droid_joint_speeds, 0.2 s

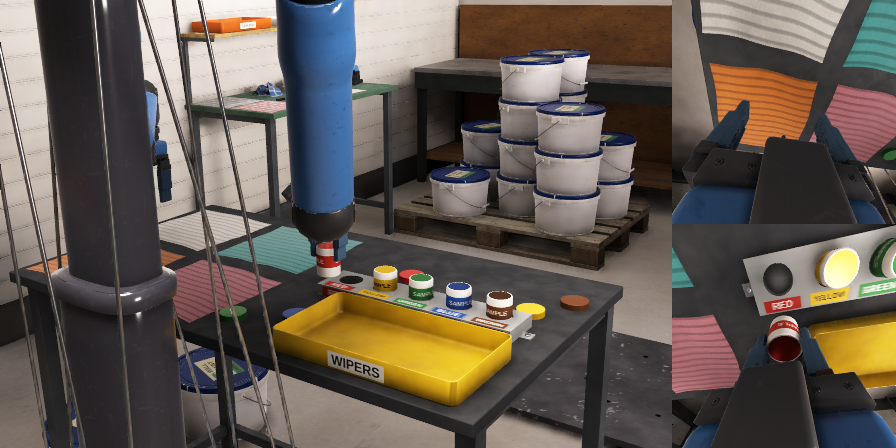R joints -37 9 97 0 -105 36, 405 28 957, 0 0 -100, 1 -100 0, 45. L joints 45 21 87 0 -108 -45, 420 551 997, 0 0 -100, 0 -100 0, 94. Torso joints 821. Base. Camera -801 -908 1485, 76 58 -30, 60 -80 -3

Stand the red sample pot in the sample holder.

[0.25, 0.36, -0.49, 0.00, 0.13, -0.25, 0.63, 0.00, 0.00, 0.00, 0.00, 0.00, 0.00, 0.00, 0.000, 0.000, 0.000, 0.00]
